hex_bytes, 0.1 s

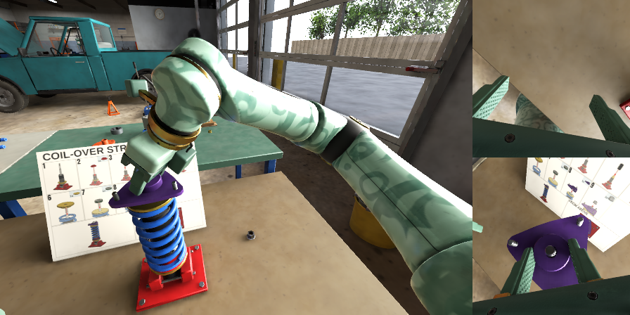R -160 208 290, -53 82 23, 35 -3 94, 45. L -395 378 84, 0 100 0, 60 0 80, 110. Base. Head -33 30. Camera 515, 0 49 87, 100 0 0

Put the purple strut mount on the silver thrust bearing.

80080080080080080067B800800800800800800000800800800800800
